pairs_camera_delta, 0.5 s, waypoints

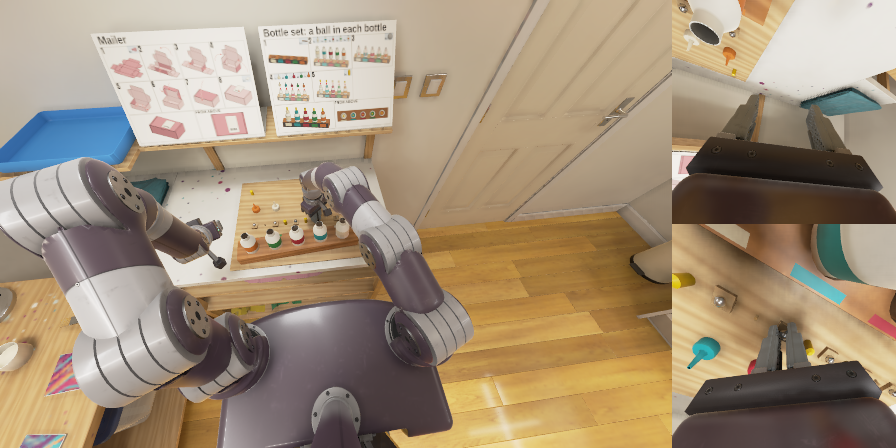R -83 -24 940, 0 55 83, -66 63 -42, 13. L -407 19 710, -36 -14 92, -86 42 -28, 68. Base. Camera 807, 0 -54 -84

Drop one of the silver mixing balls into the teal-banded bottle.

R: position x=+15 y=-27 z=-119 rotation rx=+0.1 ry=+1.5 rz=+1.9 grip=-4 | L: position x=+0 y=+0 z=+0 | base forward=+0 left=+0 turn_left=+0.0
